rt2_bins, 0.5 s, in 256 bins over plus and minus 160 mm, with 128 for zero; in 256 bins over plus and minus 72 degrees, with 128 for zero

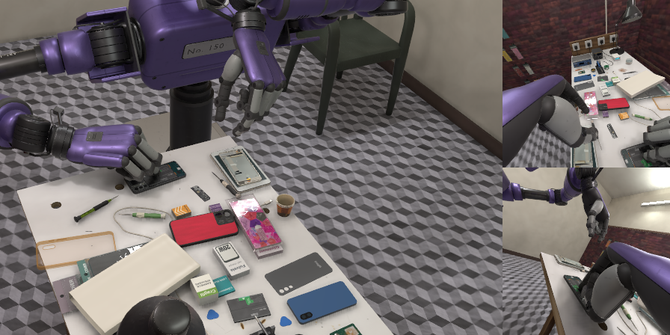R 594 -391 24, 18 59 -79, 48 65 59, 0, tips 37 77 141, 30 83 218, 11 76 130, -18 70 116, -39 68 105. L 684 -207 206, 4 -40 -92, -99 -17 3, 28, tips 26 -44 218, 27 -120 219, 11 -76 129, -17 -70 116, -38 -69 104. Camera 1810 -852 1126, -65 42 -64, 48 87 8

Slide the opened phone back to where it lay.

0 134 135 127 128 128 128 255 128 128 128 128 128 128 128 128 128 128 128 128 128 128 128 128 128 128 128 128 128 214 128 128 128 128 128 128 128 128 128 128 128 128 128 128 128
